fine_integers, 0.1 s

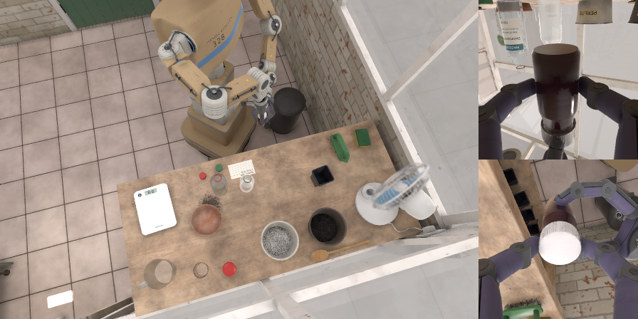R 408 -189 1047, 12 9 -99, -49 87 2, 32, tips 0 -23 145, 0 25 146. L 407 -184 985, 34 -94 0, 94 34 0, 34, tips 0 25 145, 0 -26 146. Camera 608 -794 2291, -14 27 -95, 87 50 1
40834,-18940,104733,-7565,29071,807,3173,0,-2311,14507,0,2522,14579,40701,-18404,98539,9466,13598,-9485,3424,0,2474,14507,0,-2610,14563

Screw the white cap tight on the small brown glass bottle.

40984,-18919,104871,-873,31248,65,1710,0,992,12768,0,-2274,11795,40720,-18303,98604,9475,13593,-9462,1984,0,-873,12924,0,2183,11864
